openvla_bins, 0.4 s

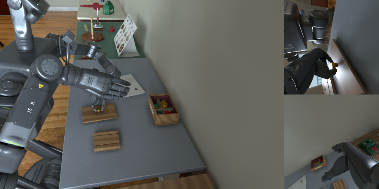R -103 -48 714, 27 0 96, 91 32 -26, 96, tips 15 -12 123, 21 106 124, 4 106 125, -13 107 122, -28 104 102. L -238 80 1142, 15 98 -13, 95 -11 28, 9, tips 15 -30 124, 15 -64 125, 7 -44 67, -10 -40 59, -21 -40 53. Base. Camera 782, 7 -81 -58

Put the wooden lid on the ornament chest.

128 128 128 128 128 128 255 128 128 128 128 128 128 128 128 128 128 128 128 128 128 128 138 109 115 129 120 123 0 128 128 128 128 128 128 128 128 126 128 127 126 128 127 127 128 128 128
